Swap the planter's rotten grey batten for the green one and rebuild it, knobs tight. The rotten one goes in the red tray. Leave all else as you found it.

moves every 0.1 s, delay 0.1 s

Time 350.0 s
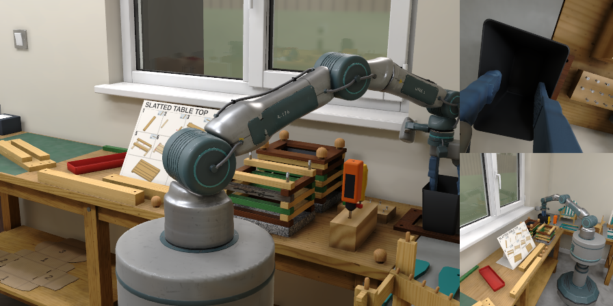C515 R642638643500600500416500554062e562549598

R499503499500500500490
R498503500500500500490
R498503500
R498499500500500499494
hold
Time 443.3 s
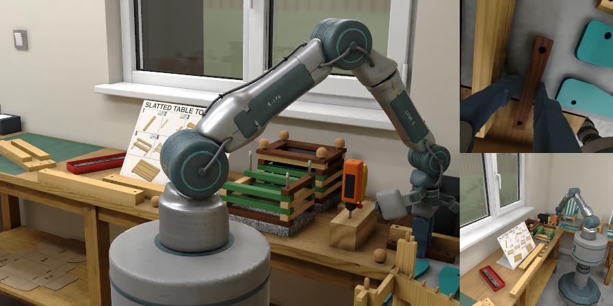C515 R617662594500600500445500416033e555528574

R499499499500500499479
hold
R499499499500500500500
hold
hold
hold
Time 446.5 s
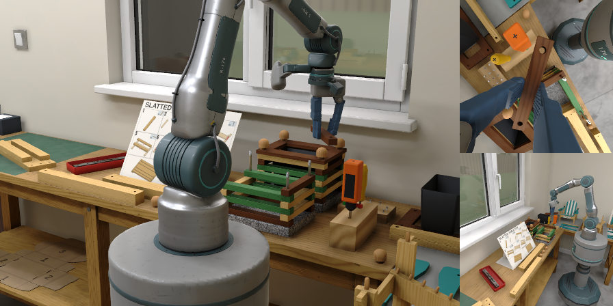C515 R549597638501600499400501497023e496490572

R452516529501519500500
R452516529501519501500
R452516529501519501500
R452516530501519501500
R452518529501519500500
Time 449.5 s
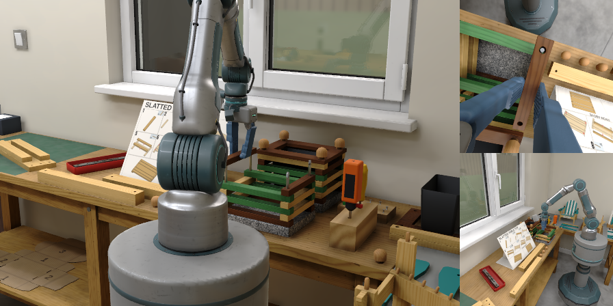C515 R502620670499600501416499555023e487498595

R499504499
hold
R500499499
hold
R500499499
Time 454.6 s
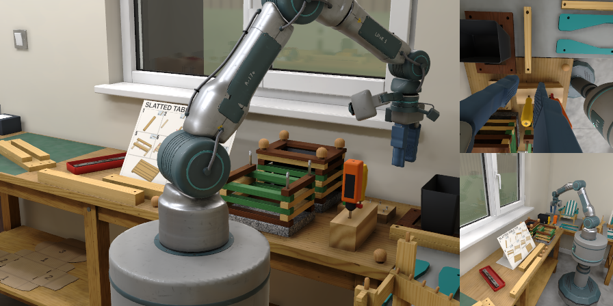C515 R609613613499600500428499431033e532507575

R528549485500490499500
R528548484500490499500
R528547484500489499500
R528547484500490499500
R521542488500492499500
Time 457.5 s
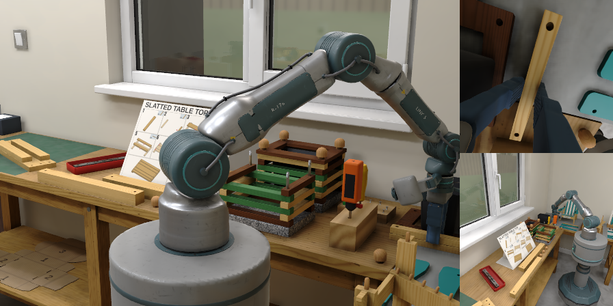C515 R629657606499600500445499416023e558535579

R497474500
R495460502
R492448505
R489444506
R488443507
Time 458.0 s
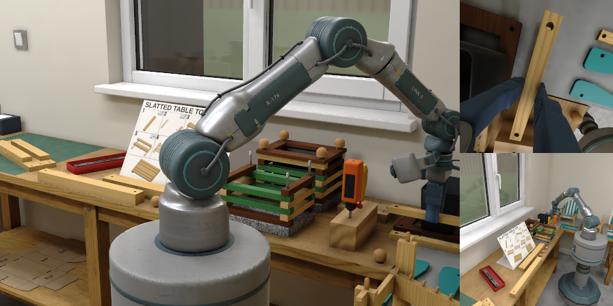C515 R626635608500600500445500416023e551524578

R488444507
R488444508
R487443508
R482447511
R474454516
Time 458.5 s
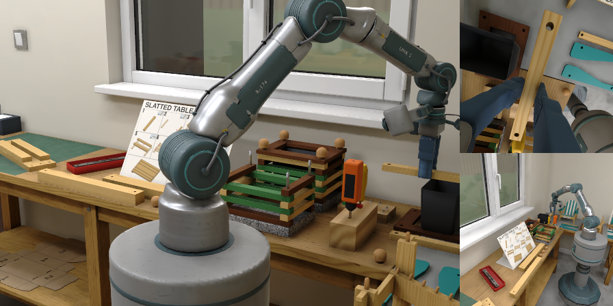C515 R619608613500600500445500416023e539512576

R465467522
R458481527
R453493530
R452498532
R451498532
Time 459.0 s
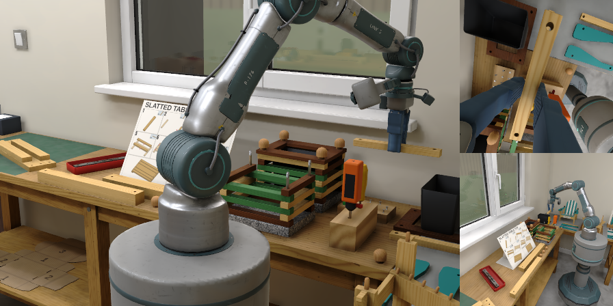C515 R600601627500600499445500416023e525503579

R452498531
R452498531
R452498531
R452498532
R451499531
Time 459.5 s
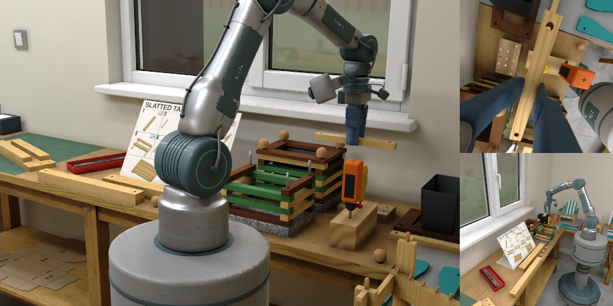C515 R574601645500600500445500416023e513499583

R452500531
R452500531
R452503531
R453509531
R455517529
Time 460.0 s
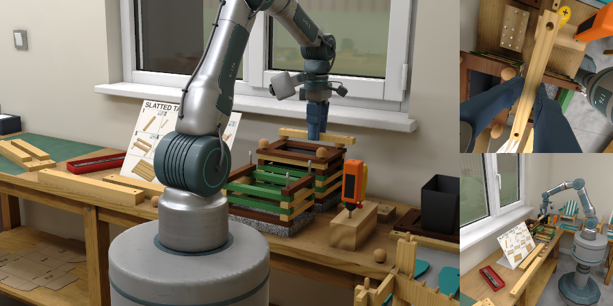C515 R550604662500600500445500416023e504498589

R457523528
R463525524
R470522518
R481514511
R491506505
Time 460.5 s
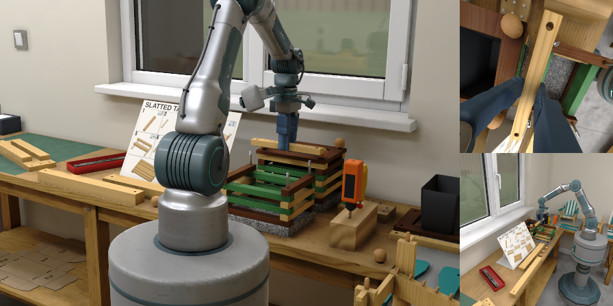C515 R536614672500600500445500416023e500502598

hold
hold
hold
R500498499500500499500
R499498498
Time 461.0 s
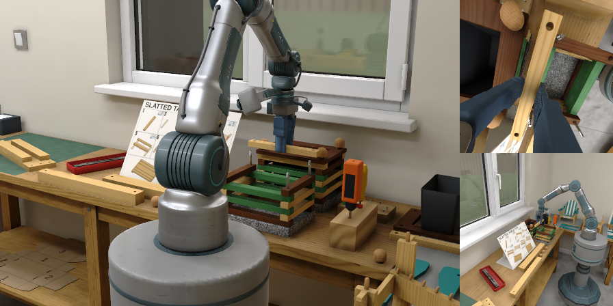C515 R535615672500600500445500416023e500502598

R496499493
R493499488499499500500
R492499486
R493500489
R495501493
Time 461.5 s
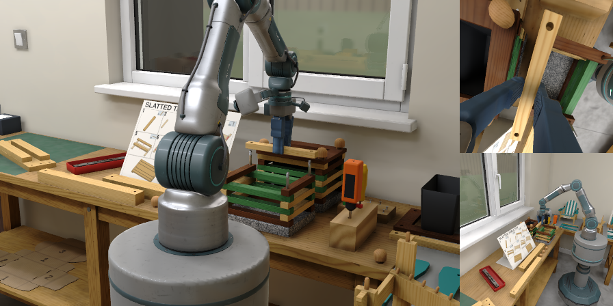C515 R533615667500600499446499416023e499500595

R497502496
R498502498
R499503499
R499503499
R500503499
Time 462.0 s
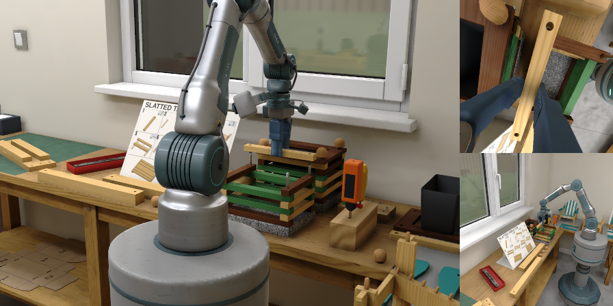C515 R532617667500600499446499416023e499500596

hold
R499500499
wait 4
R500498499
R500498498
hold
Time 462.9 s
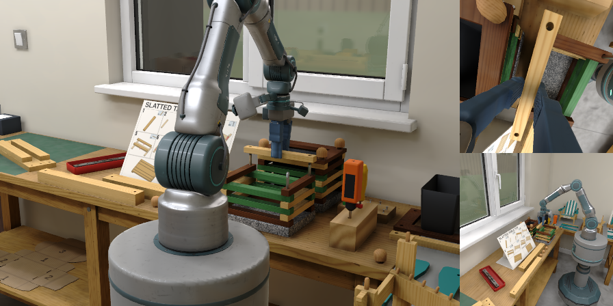C515 R532618667500600499446499416023e499500596

hold
hold
R499502499
R499506499
R499508500
R500507500500500500500
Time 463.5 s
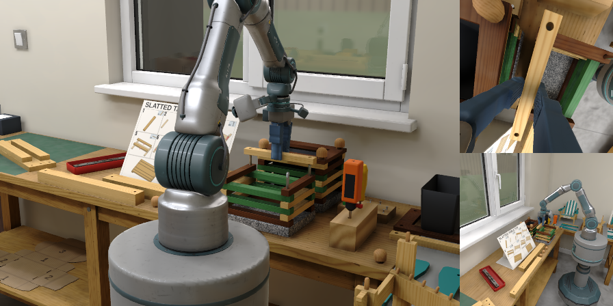C515 R532620666500600499446499416023e499501597

R500504500
R499502499
R499499499
hold
R500500499
R499507499
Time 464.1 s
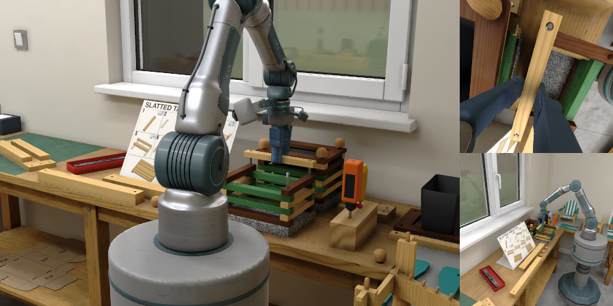C515 R532621667500600499446499416023e500501597

R499515499
R499516499
R499512499
R499506499
hold
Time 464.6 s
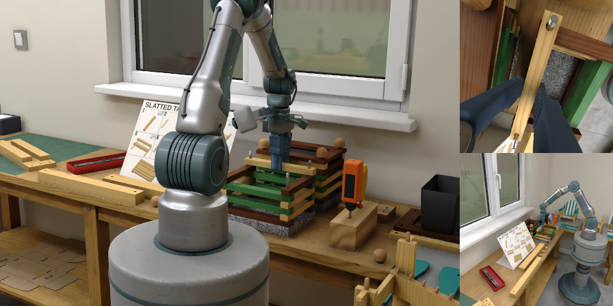C515 R532628667500600499446499416023e501503600

R499500499500501500500
hold
hold
R500500499500500500510
hold
hold
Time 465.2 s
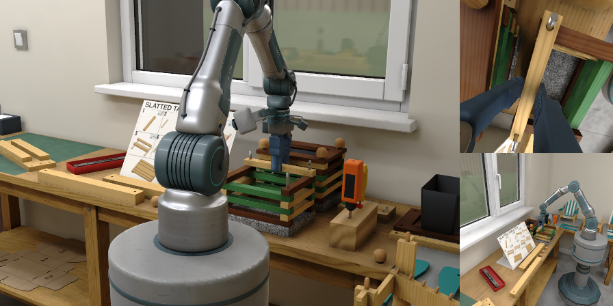C515 R532628667500600499446499416033e501503600

hold
R499498499
R498494498
R498488497
R498477498
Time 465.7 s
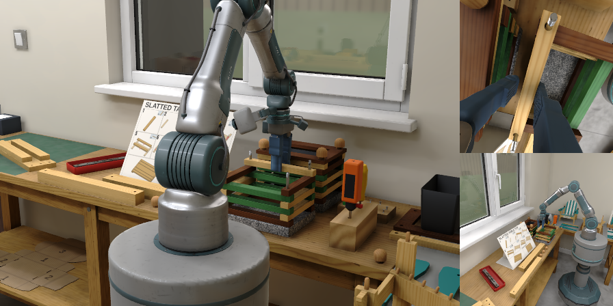C515 R532625666500600499445499416033e501503599

R500467498
R504459497
R511459492
R525468483
R539481474
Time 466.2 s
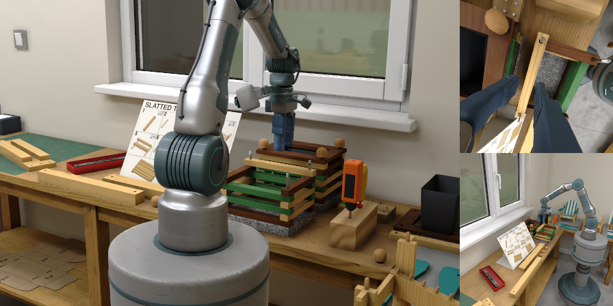C515 R539608661500600499445499416033e499497590

R548488469
R549490468
R548490468
R548490468
R548490467500500499500
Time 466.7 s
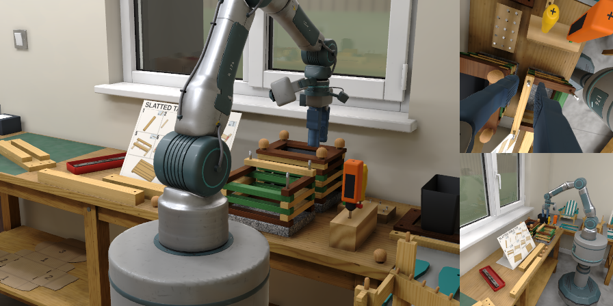C515 R561604647499600500446499416033e506496583

R548491467
R548493468
R548496468
R548499468
R547502468
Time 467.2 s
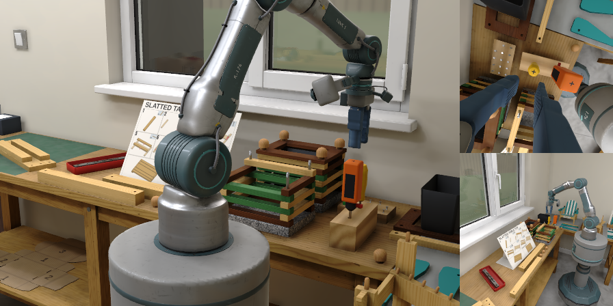C515 R588601628499600500445500416033e517499578

R545511470
R542523472
R536535475500500499500
R531542478
R528545481
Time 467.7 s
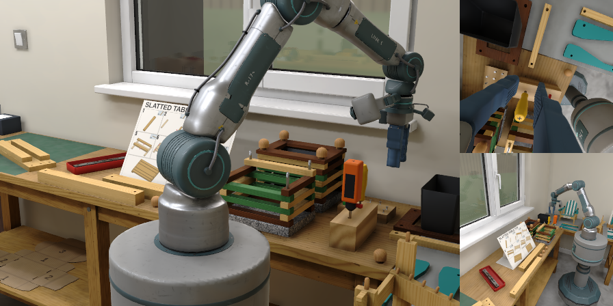C515 R608617615499600500445500416033e532507577

R528546481
R528547481
R527547481
R527546481
R526544482
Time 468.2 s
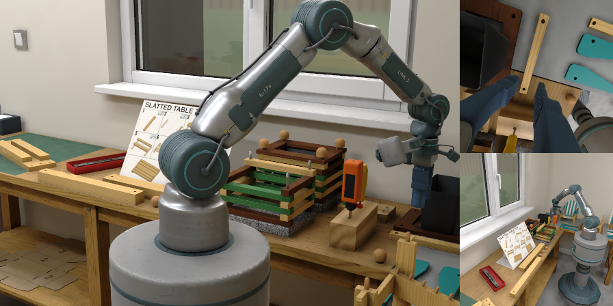C515 R621639606499600500445499416033e548521577

R519539486
R511531492
R504517497
hold
hold
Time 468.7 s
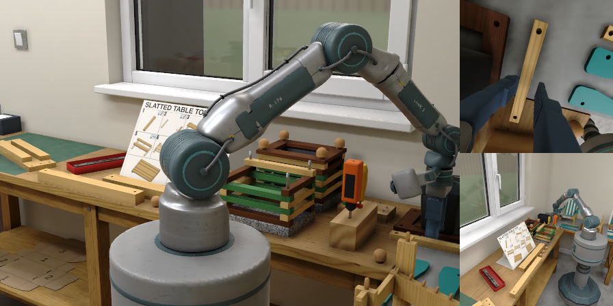C515 R627652603500600500445500416033e556530577

hold
hold
R502510504
R505520507
R504524507
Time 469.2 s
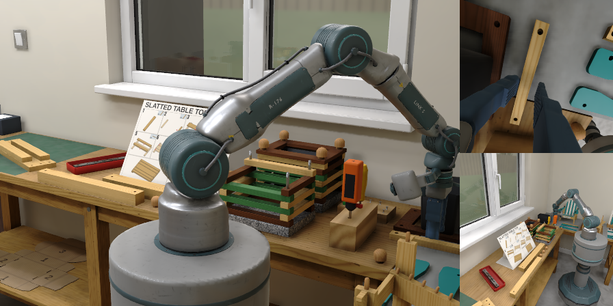C515 R629658604500600500445500416033e558534578

R502518504
R500510502
hold
hold
hold
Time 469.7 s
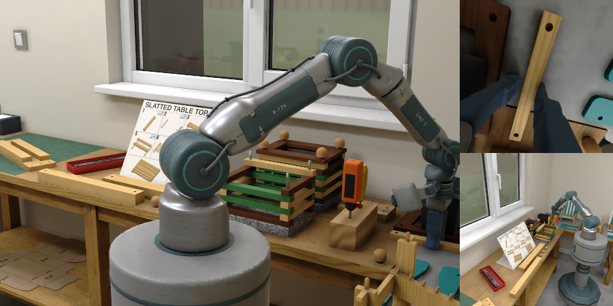C515 R629662605500600500445500416033e560537579

R499498499500500500479
hold
hold
hold
R499495499
R499488499
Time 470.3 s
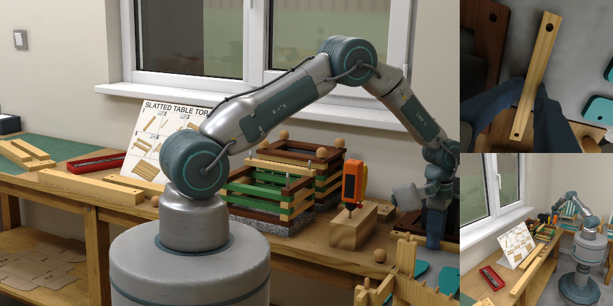C515 R629662605500600500445500416023e560537579

R497474500
R493458502
R490447503
R488443503
R487443503
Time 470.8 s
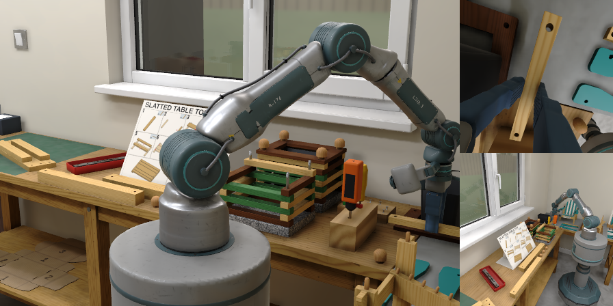C515 R627644606500600500445500416023e551525578

R487443503
R487443503
R488443503
R485444504
R480446505
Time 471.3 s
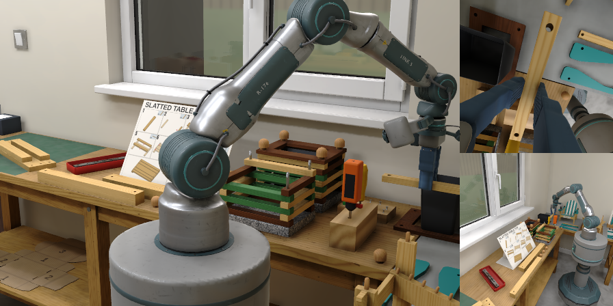C515 R620613609500600500445500416023e539511575

R471452508
R461462511
R453472515
R449480516
R447486516
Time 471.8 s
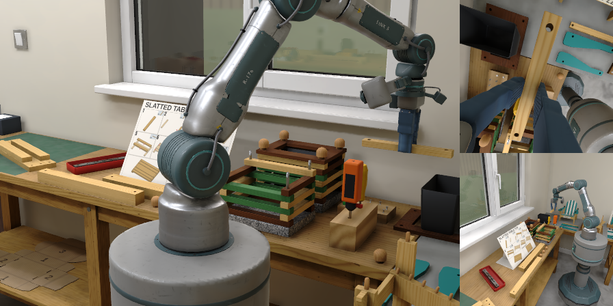C515 R600596615501600500445500416023e521499573

R445493516
R444497516
R444499516
R444499516
R445499517
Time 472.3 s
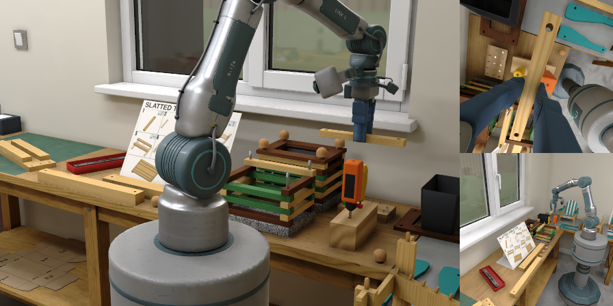C515 R576594623501600499445500416023e504492570

R444499517
R444499517
R445502517
R446508516
R448516516
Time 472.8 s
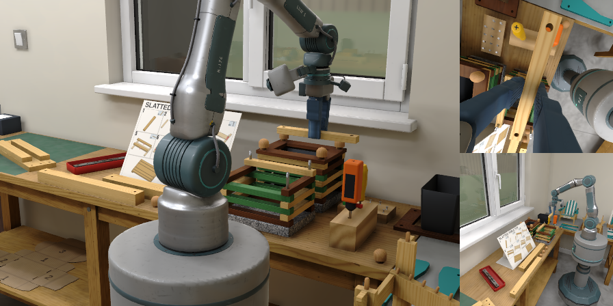C515 R548595633501600499445500416023e492489568

R451524515
R453530514
R455533513
R460530512
R468525510
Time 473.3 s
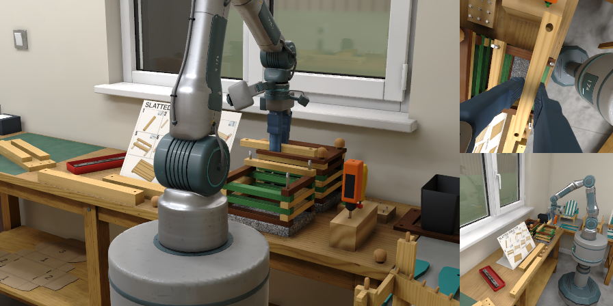C515 R524609640500600499445500416023e489489573

R478516506
R490507502
R498500500501500500500
hold
hold
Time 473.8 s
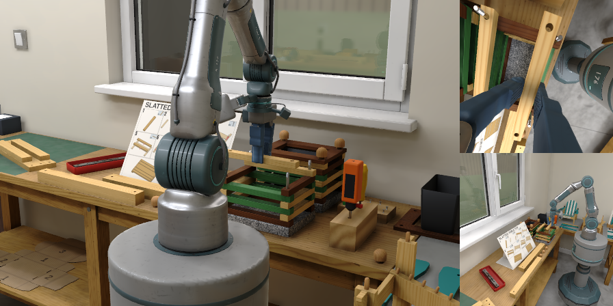C515 R517615643500600500445500416023e488490575

R496499494499500500500
R492499489
R491500487
R493500489
R496501493
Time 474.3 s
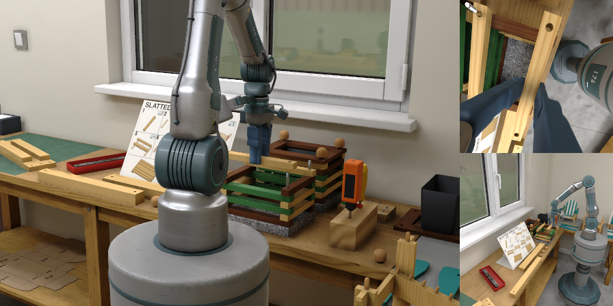C515 R514615639500600499445500416023e487489572

R498501496
R499502498
R499503499
R500503499
R500503499
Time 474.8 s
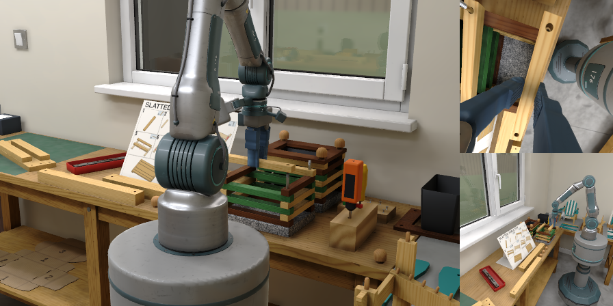C515 R514617638500600499445499416023e487489573

R500502499
hold
hold
hold
R499502499
R499506499
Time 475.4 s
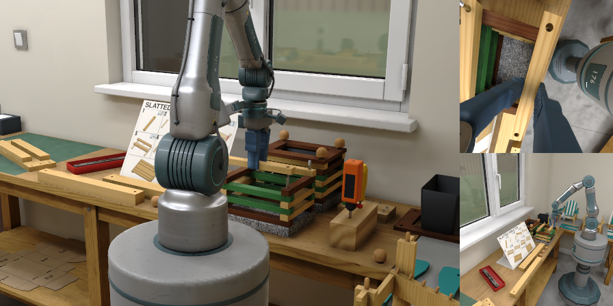C515 R514618638500600499445499416023e487489574

R500508499
R500507499
R500504499
hold
hold
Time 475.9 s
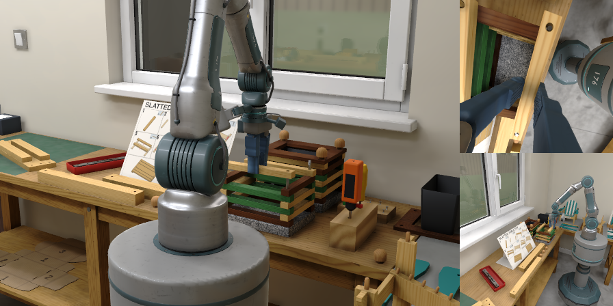C515 R514621638501600499445499416023e488490576

hold
R499497499501500502500
R499495499501500503500
R499494499
R499495499
R499498499
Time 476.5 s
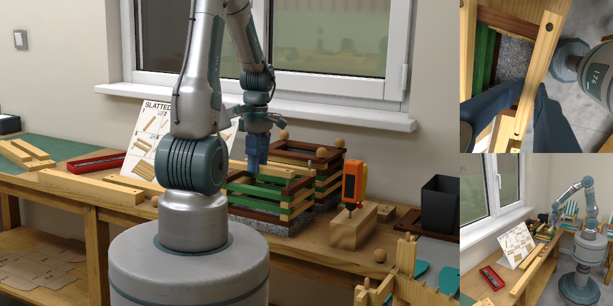C515 R514620638498600500445499416023e488490575

R499501499
R499502498
R500501498500501500500
R501499499501500500500
hold
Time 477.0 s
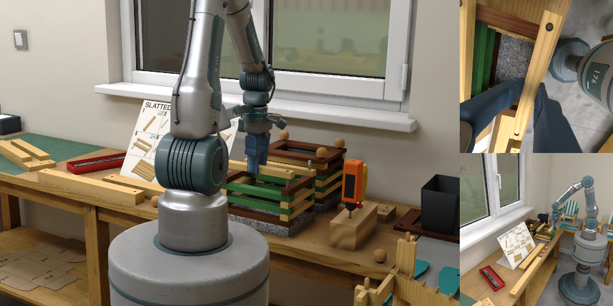C515 R514620638498600500445499416023e488490575

R501498500500500500500
R500499501500501500500
hold
R499499501500500500500
R498499501
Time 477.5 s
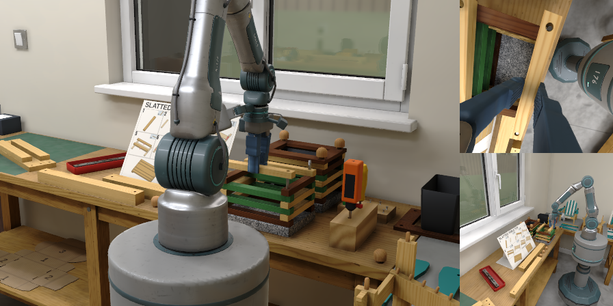C515 R514620638498600500445499416023e488490576

R498499500500501500500
R498499499501500499500
R499499498
hold
R500499499
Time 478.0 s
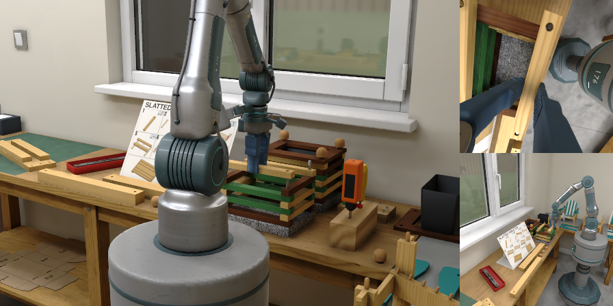C515 R514620638499600500445500416023e488490575

R500501500
R500502499
hold
hold
hold
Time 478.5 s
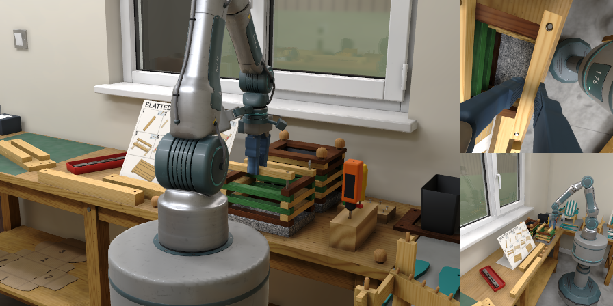C515 R514621638499600500445500416023e488490576

R500508499
R500516500
R499517499
R499512499
hold
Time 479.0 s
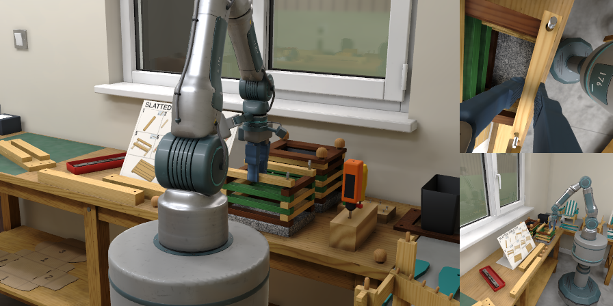C515 R514627638499600500445499416023e490492580

R500502499
hold
hold
R500500499499500500510
hold
hold
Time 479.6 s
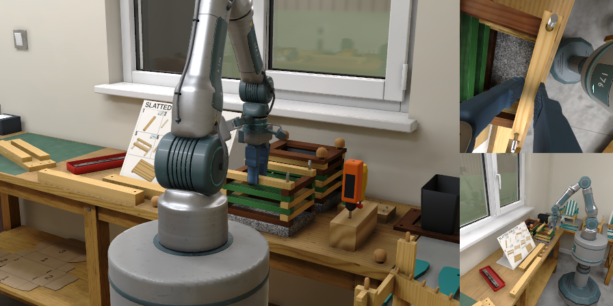C515 R514628638499600500445499416023e490492581

R499500499500500500500
hold
hold
R500496499
R499493498
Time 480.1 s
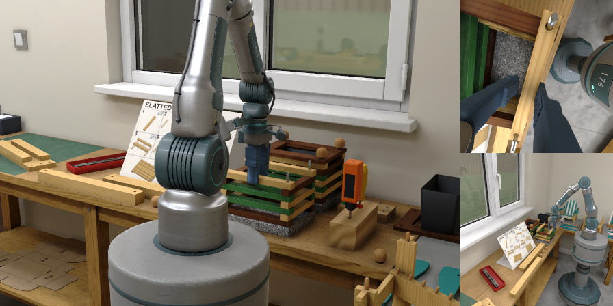C515 R514628638499600500445499416033e490492581

R499484498
R499472498
R502462499500501500500
R507458499500503500500
R520464501500507500503
